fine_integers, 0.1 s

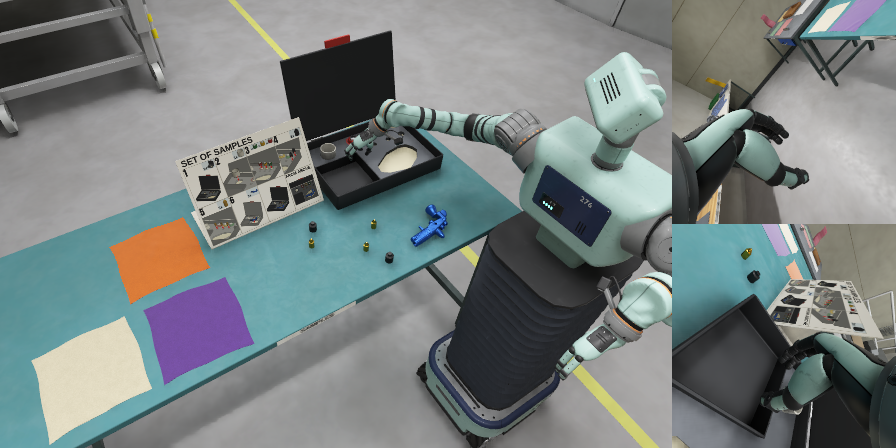R 248 -658 124, -5 -27 -96, 98 -17 0, 47, tips 13 9 105, 18 70 105, 3 69 105. L 358 271 304, 0 0 -100, -100 0 0, 50, tips 13 -8 105, 18 -71 105, 4 -71 105. Base. Camera 969 376 1180, -34 -57 -75, -85 52 0
24764,-65800,12419,22566,18916,-3162,4740,1287,937,10465,1786,6951,10521,347,6922,10548,35805,27076,30365,-22218,22200,29,4988,1285,-833,10481,1765,-7058,10535,364,-7104,10525,0,0,0

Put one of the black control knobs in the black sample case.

27694,-61843,12365,22845,18479,-3334,4654,1287,1037,10465,1786,6851,10521,349,6939,10550,35795,27083,30379,-22223,22209,14,4997,1299,-809,10481,1761,-7021,10532,362,-7084,10521,-5,0,0
